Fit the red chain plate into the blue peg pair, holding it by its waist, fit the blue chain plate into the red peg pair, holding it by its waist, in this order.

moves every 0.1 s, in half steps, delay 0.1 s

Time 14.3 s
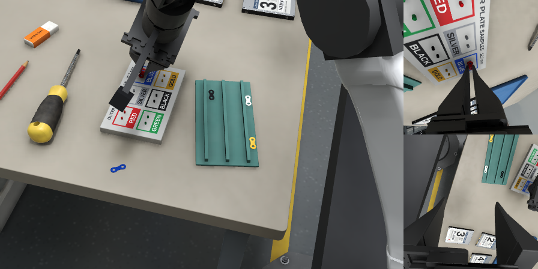C551 R545590393486598485401486501075 L486632391485584553405474515005

L492504506
L490500502498502504500
L488498500500500506500
L492502500500500504500
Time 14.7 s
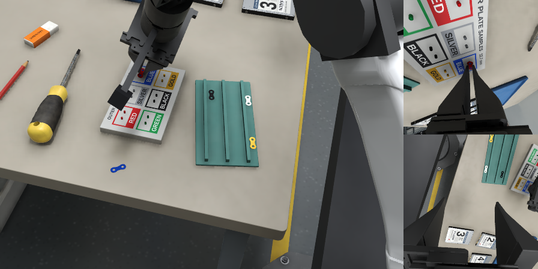C551 R545590393486598485401486501075 L486632391486584552405474515005

L498508502502498502500
L500508502502500500500
hold
L498508502
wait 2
L506508496496500492500
L510510490492500484500
L512512488490500476500
L512512488492500472500
L510510494494500472500
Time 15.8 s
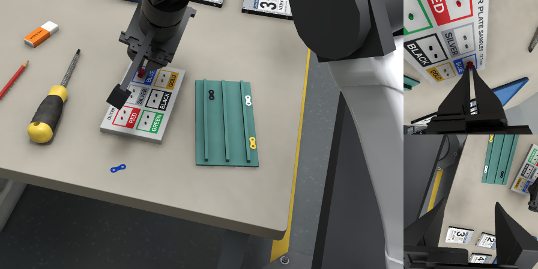C551 R545590393486598485401486501075 L486632391490586551403479516005

L506508500498500476500
L504508500
hold
L504508500
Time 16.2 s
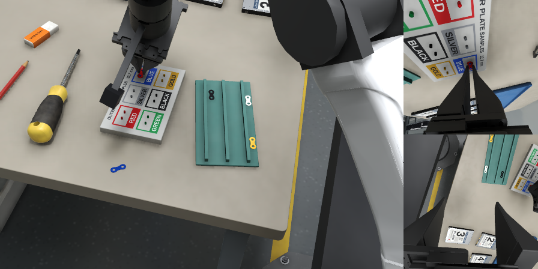C551 R545590393486598485401486501075 L486632391498587550402489516005

hold
L504508500500500496511
L504506498
L510504494
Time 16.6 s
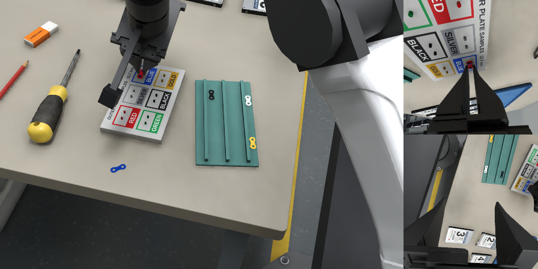C551 R545590393486598485401486501075 L485632392498586551402489516016

L512490492496500494500
L512472488496498494500
L508452480492486492500
L502436472492472492500
L498444460488450488500
